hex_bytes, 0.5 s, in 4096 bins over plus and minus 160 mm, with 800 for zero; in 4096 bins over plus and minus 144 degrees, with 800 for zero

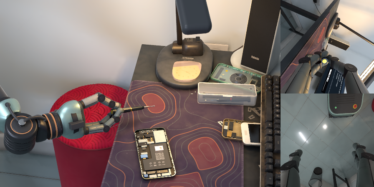R -698 762 354, 0 100 0, 81 0 58, 126, tips 0 -75 146, 12 74 147, -12 74 147. L -71 754 836, 85 15 50, -5 -93 37, 0, tips 0 5 145, 12 -5 146, -12 -4 146. Camera 826, -1 65 76, 100 1 0

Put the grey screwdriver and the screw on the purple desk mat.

8008008008008008000008008008008008008008008008008E876581577E745A57FFF800800800800800800800800800
